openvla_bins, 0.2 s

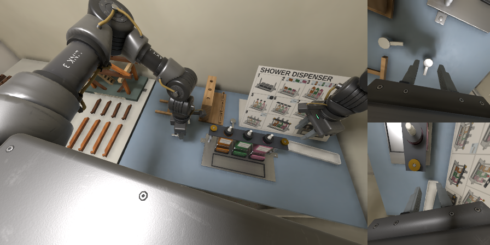R 452 36 569, -1 52 85, -6 -85 52, 36. L -9 43 694, 0 53 85, -10 84 -53, 44. Base. Camera 676, 0 -52 -85

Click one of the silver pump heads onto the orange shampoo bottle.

128 128 128 128 128 128 84 124 132 135 129 130 131 102 128 128 128
